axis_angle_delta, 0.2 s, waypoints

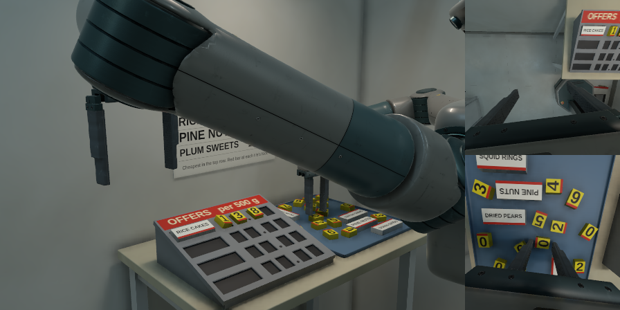R 619 -336 43, 0 0 -100, 24 97 0, 50. L 500 417 336, 0 0 -100, 0 -100 0, 128. Base. Camera -121 850 510, 67 -72 -20, -73 -68 -2

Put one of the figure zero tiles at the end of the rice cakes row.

right position: -0.1 0.0 -1.6; rotation: 0.01 0.08 -1.00 0.4
left position: 0.0 0.0 0.0; rotation: 0.30 -0.95 0.02 0.1
